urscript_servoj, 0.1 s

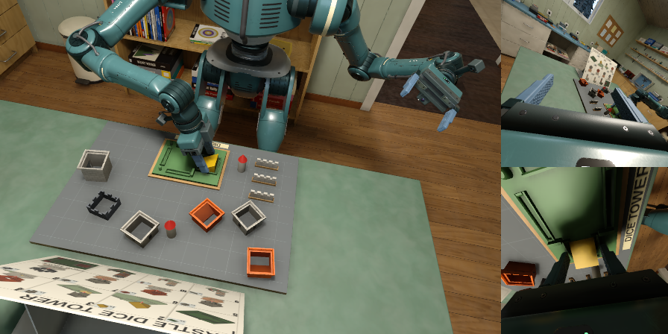R joints 62 31 -76 103 -106 76 157, 428 -29 844, 1 33 -94, -100 0 -1, 58. L joints -26 30 68 117 -64 71 -30, 324 469 1057, 89 -45 -7, -40 -85 36, 110. Torso joints 373. Base. Camera 982 109 1520, -64 -2 -77, -16 98 10
servoj([1.0882, 0.5341, -1.3193, 1.7914, -1.8510, 1.3314, 2.7460]) # right
rq_move(121) # right
servoj([-0.4616, 0.5238, 1.1792, 2.0408, -1.1239, 1.2324, -0.5250]) # left
rq_move(0) # left
set_torso([0.373])
set_base([0.000, 0.000, 0.0000])

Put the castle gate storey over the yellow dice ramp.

servoj([1.1312, 0.5350, -1.2962, 1.8057, -1.8030, 1.3833, 2.7339]) # right
